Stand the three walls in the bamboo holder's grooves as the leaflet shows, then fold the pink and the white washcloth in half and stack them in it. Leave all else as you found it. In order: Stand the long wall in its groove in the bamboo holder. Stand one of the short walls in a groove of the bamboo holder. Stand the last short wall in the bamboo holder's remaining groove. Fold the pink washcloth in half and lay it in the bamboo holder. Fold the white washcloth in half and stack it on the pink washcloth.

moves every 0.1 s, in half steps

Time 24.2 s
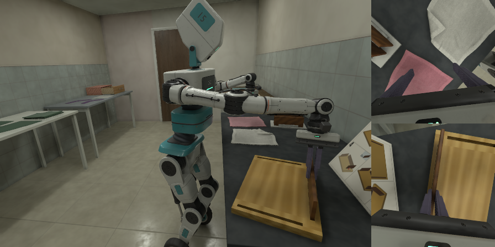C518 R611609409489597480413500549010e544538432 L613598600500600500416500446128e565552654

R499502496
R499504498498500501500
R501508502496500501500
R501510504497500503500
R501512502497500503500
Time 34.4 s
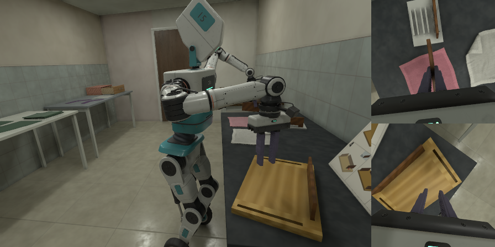C518 R564587403500600500403500477036e490532400 L630589623520598494462502407010e555483643

L395498528502502506500e415478502
L396500524502502506500e406500516
L396502513502502506500e399518522
L400502501500504506500e401528522
L416506480498508507500e422534520
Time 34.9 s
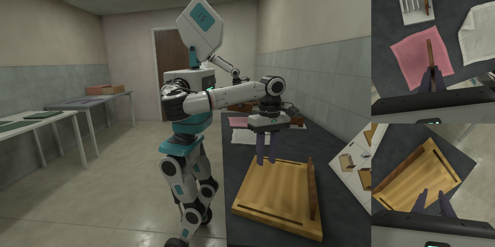C518 R564587403500600500403500477036e490532400 L602589627516599495460502408010e529484647

L434508460498510507500e449538519
L459510441496510508500e486542525
L484510423495510508500e528538528
L510512411494510507500e569528526
L526512403493510505500
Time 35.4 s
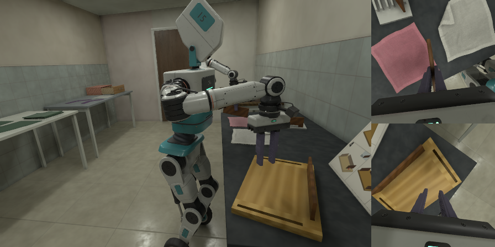C518 R564587403500600500403500477036e490532400 L593592609509599490451496413010e530493653

L538510401494510502500
L540508402494508502500
L542508401494506502500
L540508402494506500500
L534506406494506500500
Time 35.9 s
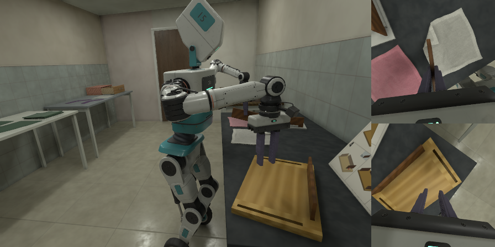C518 R564587403500600500403500477036e490532400 L604595582506599485445491417010e563512655

L530502414496504500500
L527502413496502500500e592666449
L526502403497502499500e593648418
L522500394499504496500
L517500391
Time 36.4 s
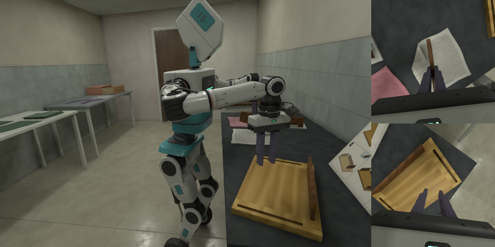C518 R564587403500600500403500477036e490532400 L611595560506598482443489419010e588552638

L512500393497502497500e565548393
L507498393e557518402
L505496394499500496500e553496406
L503496392499498496500e546490404
L499494394499498496500e539484404
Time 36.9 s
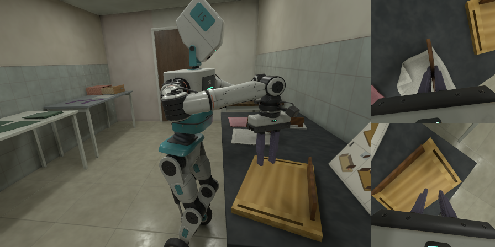C518 R564587403500600500403500477036e490532400 L613595527509598482443490419010e604557609

L495494395498498494500e530486403
L493494394498498494500e520492399
L491494395499496496500e514482401
L489492395500496496500e510468400
L487492396500496494500e501472399
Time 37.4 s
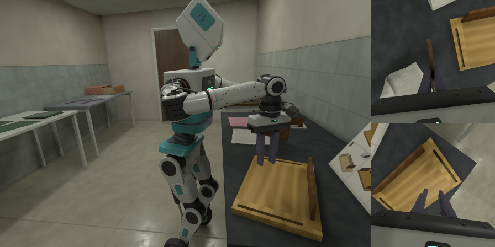C518 R564587403500600500403500477036e490532400 L611593498514598484445494417010e610551580

L487492396500496494500
L485490397500496496500
L483490397500494496500
L484492399500494494500
L486492411498496494500
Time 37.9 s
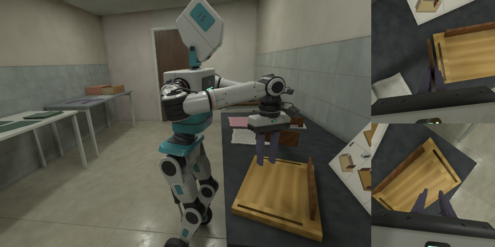C518 R564587403500600500403500477036e490532400 L607591470520597487449499414010e603545551

L487494426499496496500
L491496446
L493498464499500498500
L497498480499500498500
R500500500
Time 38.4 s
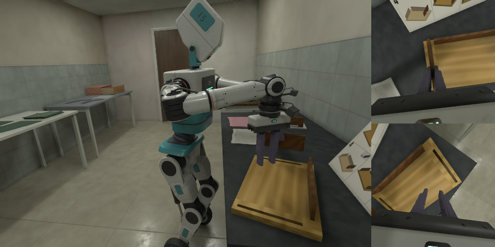C518 R564587403500600500403500477036e490532400 L605590457522597487451500413010e596542538

hold
hold
L503504508
L506510515501500502500
L507526519501500504500
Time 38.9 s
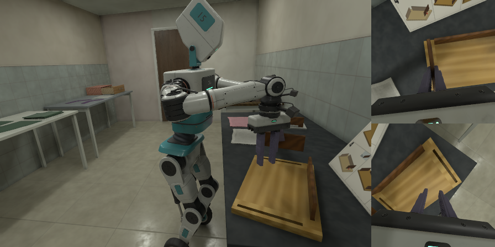C518 R564587403500600500403500477036e490532400 L605591458522597487451500413010e597543540

L508542516502500506500
L505556509504500505500e501520508
L503560503504500505500
L500550500
L500536500
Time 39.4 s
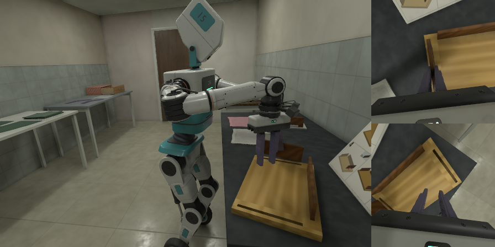C518 R564587403500600500403500477036e490532400 L607605460518598490451500413010e597549542

L500524500
L500516500
L502510499
L504506499
L503502497
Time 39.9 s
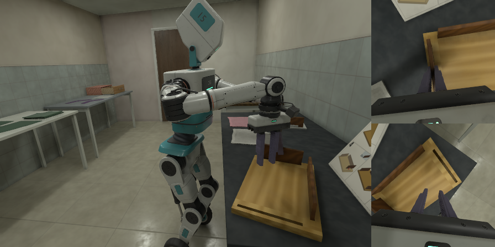C518 R564587403500600500403500477036e490532400 L607609460518598490451500413010e596551542

L503502497499500498500
L500504500496500495500
L498506501495500493500
L498508501496500495500
L498510501
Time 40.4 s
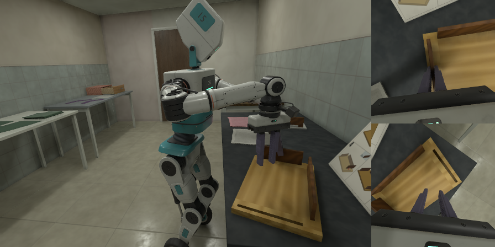C518 R564587403500600500403500477036e490532400 L607611460521597487451500413010e597553543

L499512503499500498500
L498510501
hold
L500504500
hold
hold
L500500500
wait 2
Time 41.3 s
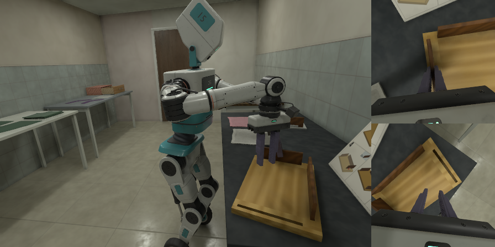C518 R564587403500600500403500477036e490532400 L607612460523596487451500413010e597553544

hold
L500500500500500500526
hold
hold
hold
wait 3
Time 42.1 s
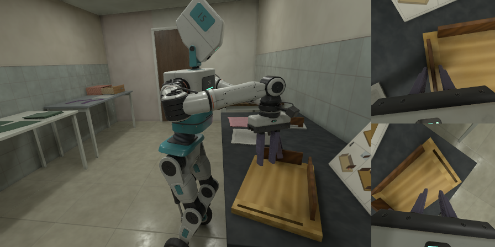C518 R564587403500600500403500477036e490532400 L607612460523596487451500413036e597553544

hold
hold
hold
hold
hold
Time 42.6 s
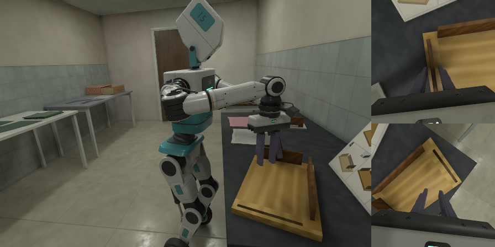C518 R564587403500600500403500477036e490532400 L607612460523596487451500413036e597553544

hold
hold
hold
hold
L500494500
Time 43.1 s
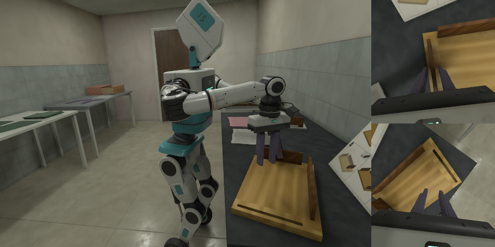C518 R564587403500600500403500477036e490532400 L607612460523596487451500413036e597553544

L500486500
L500470500
L501456504
L507446512
L515442524
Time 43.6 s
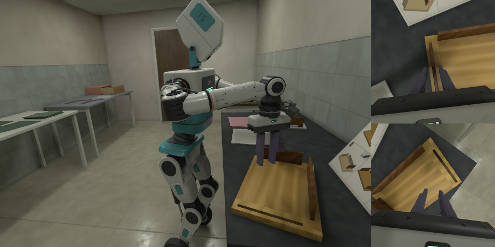C518 R564587403500600500403500477036e490532400 L607603461523596487451499413036e598550544

L525450540501498502500
L534460556
L544476573502498499500
L551488586e534496579
L553494591500498500500e531498589
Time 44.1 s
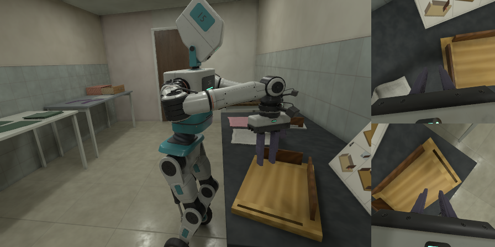C518 R564587403500600500403500477036e490532400 L618594478523597487452500412036e607547559

L556496592
L556498592501498502500
L556498594503496501500
L556498594
L556498592
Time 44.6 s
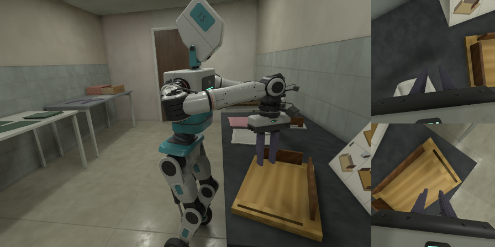C518 R564587403500600500403500477036e490532400 L633593504523597488454500411036e611548584

L556498592500498500500e496492587
L554498595500496500500
L556496594
L556496592
L556496592502498499500
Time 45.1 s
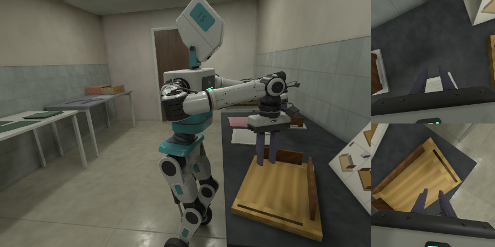C518 R564587403500600500403500477036e490532400 L649592529523597488455499411036e608546606

L556498594502496499500
L556498594
L556498594500498500500
L556496592500498500500e482486543
L556496592e482484539
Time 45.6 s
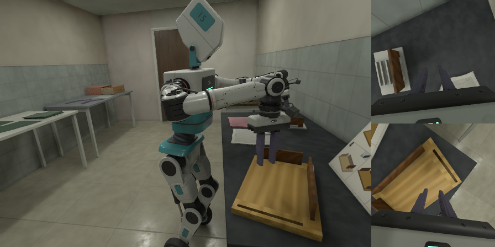C518 R564587403500600500403500477036e490532400 L663591553523597488457499410036e603543620

L556496594502496499500e487486528
L556496594
L553498591
L551498586500498500500
L544498573
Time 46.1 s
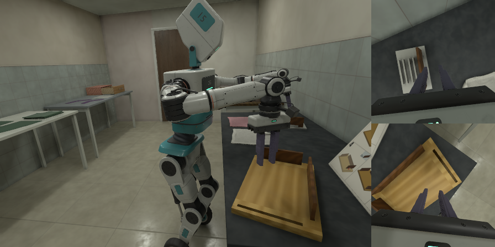C518 R564587403500600500403500477036e490532400 L679590581523597489459499409036e601541625

L536496557501498497500
L525498540501498497500
L516498526
L507500512
hold
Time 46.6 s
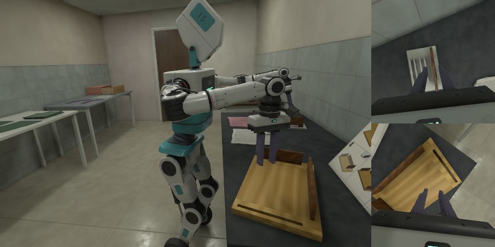C518 R564587403500600500403500477036e490532400 L685590591523597489460499408036e601540625

hold
L500512500
L500524500
L500540500
L500552500
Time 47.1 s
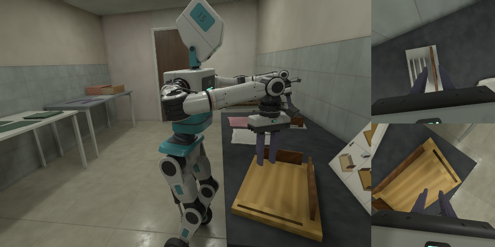C518 R564587403500600500403500477036e490532400 L685595591524597489460500408036e601542625

L498560501
L499562498
L499556498
L500544500e498508501
L500530500
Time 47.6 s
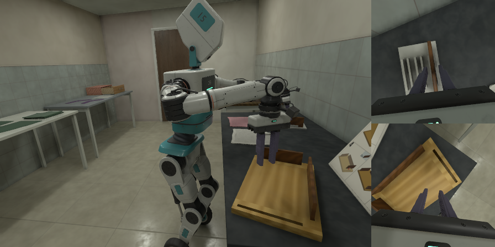C518 R564587403500600500403500477036e490532400 L685610590523597489460500408036e600546625

L500516500
L500508500
hold
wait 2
L500500500500500500464
hold
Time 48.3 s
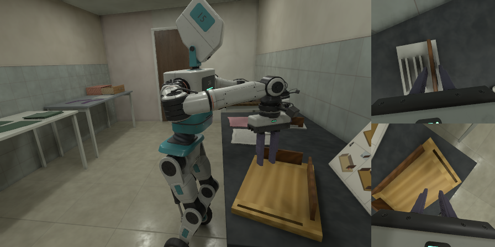C518 R564587403500600500403500477036e490532400 L685612591524597489460500408036e599547625

hold
hold
hold
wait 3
L500494500
L500488500
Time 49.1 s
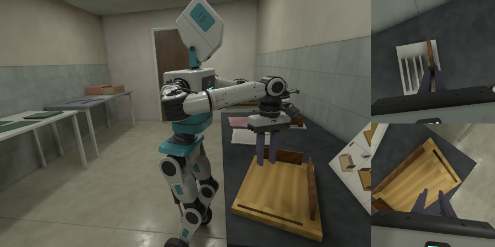C518 R564587403500600500403500477036e490532400 L685612591524597489460500408010e599547625

L500476500
L500464500
L499446498
L498436494
L496434482500496500500
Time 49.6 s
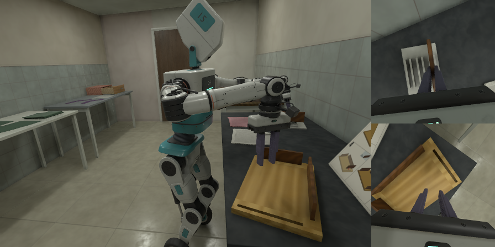C518 R564587403500600500403500477036e490532400 L685601590524597489460500408010e600543626

L494440468500490500500
L491450448500484500500
L489462430500480500500
L485476414501476502500
L481486403501472502500e525494448
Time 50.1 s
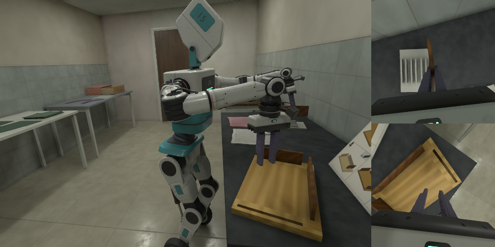C518 R564587403500600500403500477036e490532400 L682589574525597494476500403010e604541619

L481490398500470500500
L481492398499470498500
L481492396500470500500
L481492396498470501500
L481490398498470501500
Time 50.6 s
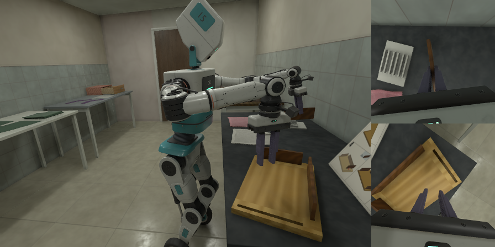C518 R564587403500600500403500477036e490532400 L677586546525597501504500400010e611540599

L481490398500470500500
L479490397499470498500
L479492397499470498500e499480400
L480492401500470500500
L482490406500472500500
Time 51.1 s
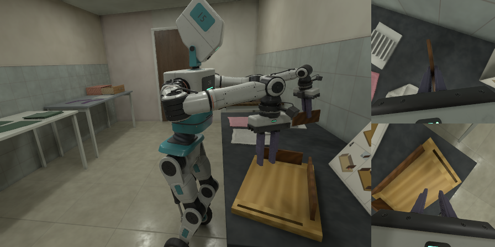C518 R564587403500600500403500477036e490532400 L672584521524597508530500405010e611536571

L485492418499476498500
L488494434499482498500
L492496456497488499500
L496496472497492499500
L500498487
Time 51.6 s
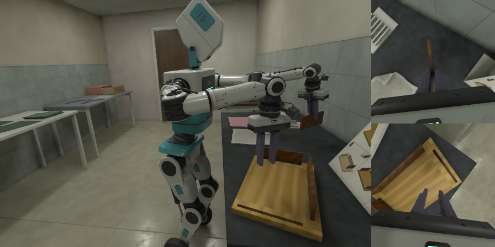C518 R564587403500600500403500477036e490532400 L668583502523597512548500412010e604531550

hold
L500500500
hold
hold
B500500495
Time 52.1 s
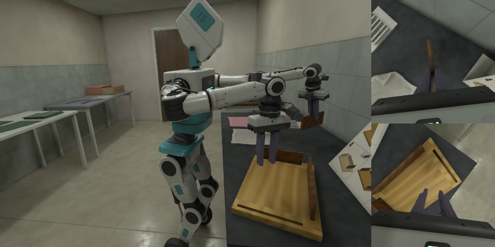C518 R564587403500600500403500477036e490532400 L668583501523597512548499412010e604530550

B500500487
L498498501503500501500 B500500477
R497500499 L499498498 B500500468
L499498496 B500500460
L499498496499500498500 B500500452
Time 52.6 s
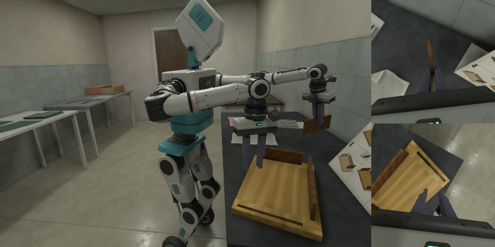C518 R548587396500600500401500489036e476532401 L663582482524597510538500407010e604529537

B500500445
R497500499 B500500438
B500500433
B500500428
L499498498 B500500424
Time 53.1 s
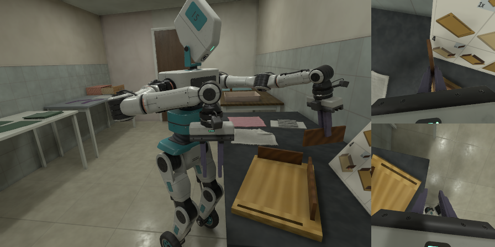C518 R511587387500600500401500514036e444532410 L644583442526597504513500401010e601530512

B500500422
B500500420
B500500420
L500500500 B500500420
B500500422
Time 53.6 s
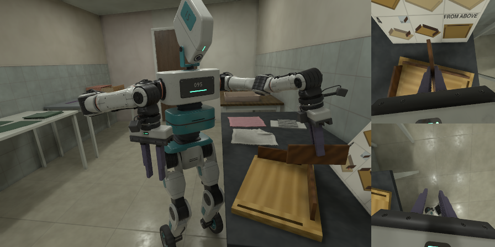C518 R465587390500600500410500543036e408532432 L608583402526597496483500402010e588530482

B500500425
B500500429
B500500434
B500500440
B500500447
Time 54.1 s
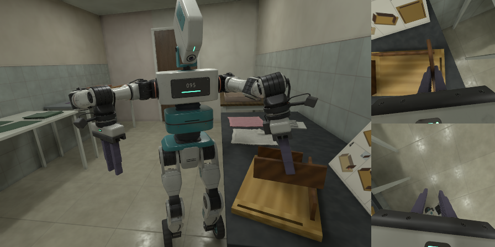C518 R429587403500600500424501565036e384532459 L570583378524597489458500409010e571530459

L503498501 B500500454
R502500499 B500500462
B500500470
R502500499 B500500480
L501500502 B500500489
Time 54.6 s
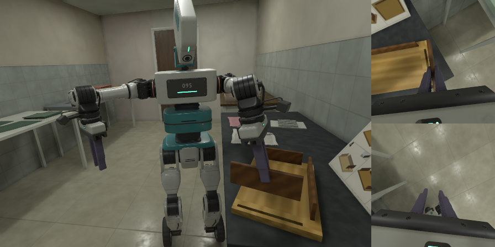C518 R414587412500600500432501573036e375532475 L551582371522597486448500415010e560530450

R504500499 L503500501
hold
R500500500
hold
hold
